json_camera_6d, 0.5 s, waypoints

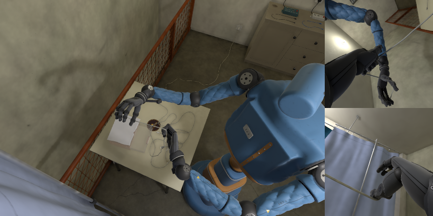R -164 60 954, -32 92 -20, -37 -32 -87, 59, tips 16 9 124, 27 84 125, 6 85 124, -16 84 121. L -24 118 980, -86 -44 25, -51 73 -46, 0, tips 65 -96 79, 25 -54 81, 6 -55 85, -14 -52 82. Camera 2377, 3 -52 -85
{"right": {"position": [-0.164, 0.060, 0.954], "rotation": [0.871, 0.210, -0.444, -0.368, -0.318, -0.873], "gripper": 0.059, "thumb": [0.016, 0.009, 0.124], "index": [0.027, 0.084, 0.125], "middle": [0.006, 0.085, 0.124], "ring": [-0.016, 0.084, 0.121]}, "left": {"position": [-0.024, 0.118, 0.980], "rotation": [-0.028, 0.525, 0.851, -0.506, 0.727, -0.465], "gripper": 0.000, "thumb": [0.065, -0.096, 0.079], "index": [0.025, -0.054, 0.081], "middle": [0.006, -0.055, 0.085], "ring": [-0.014, -0.052, 0.082]}}

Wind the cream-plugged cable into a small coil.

{"right": {"position": [-0.160, 0.067, 0.999], "rotation": [0.875, 0.260, -0.408, -0.372, -0.175, -0.911], "gripper": 0.060, "thumb": [0.016, 0.008, 0.123], "index": [0.027, 0.084, 0.125], "middle": [0.006, 0.084, 0.124], "ring": [-0.016, 0.086, 0.121]}, "left": {"position": [-0.023, 0.119, 0.979], "rotation": [-0.030, 0.524, 0.851, -0.507, 0.726, -0.464], "gripper": 0.000, "thumb": [0.065, -0.095, 0.079], "index": [0.025, -0.054, 0.081], "middle": [0.006, -0.055, 0.085], "ring": [-0.014, -0.053, 0.082]}}
